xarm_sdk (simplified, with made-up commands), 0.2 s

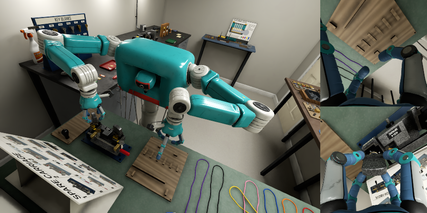R 418 -86 156, -1 0 -100, 99 15 -1, 47, tips 0 -30 123, 31 0 123, 0 30 123, -30 0 123. L 373 271 170, 1 0 -100, 0 -100 0, 27, tips 0 20 111, 95 0 110, 0 -20 111, -96 0 109. Base. Camera 750 343 661, -73 -26 -64, -43 89 14
right.set_servo_cartesian([418.0, -86.4, 156.5, -179.7, -0.1, 98.6])
right.set_gripper_position(316)
right.move_thumb(0.0, -30.2, 123.1)
right.move_index(30.7, 0.0, 123.3)
right.move_middle(0.0, 30.0, 123.4)
right.move_ring(-30.5, 0.0, 123.2)
left.set_servo_cartesian([373.2, 270.9, 169.7, 180.0, -0.3, 0.1])
left.set_gripper_position(181)
left.move_thumb(0.0, 20.0, 110.8)
left.move_index(95.0, 0.0, 109.7)
left.move_middle(0.0, -20.2, 110.8)
left.move_ring(-95.9, 0.0, 108.8)
base.move(0.0, 0.0, 0.0)

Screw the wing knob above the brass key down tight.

right.set_servo_cartesian([418.1, -86.4, 156.3, -179.7, -0.1, 98.5])
right.set_gripper_position(261)
right.move_thumb(0.0, -25.7, 123.1)
right.move_index(25.7, 0.0, 123.3)
right.move_middle(0.0, 25.0, 123.4)
right.move_ring(-26.0, 0.0, 123.2)
left.set_servo_cartesian([373.5, 270.9, 169.7, 180.0, -0.3, 0.1])
left.set_gripper_position(179)
left.move_index(96.6, 0.0, 108.8)
left.move_middle(0.0, -20.3, 110.8)
left.move_ring(-95.6, 0.0, 109.6)
